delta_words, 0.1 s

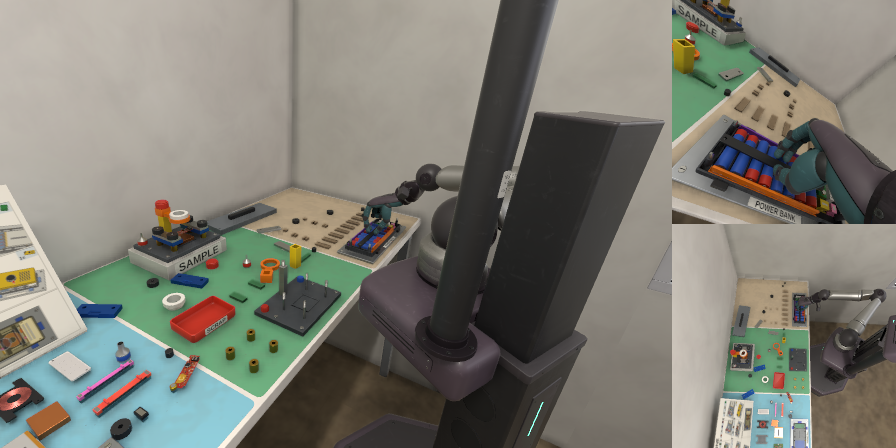R 143 440 966, -14 99 0, -83 -12 54, 9, tips 15 36 123, 24 58 125, 7 61 125, -10 41 61, -22 40 55. Base. Camera 487, 3 41 91, 100 -6 0

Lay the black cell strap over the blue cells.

R up 1 open 19t500490501i500509501m500507500r500499504l501500504 B500500500
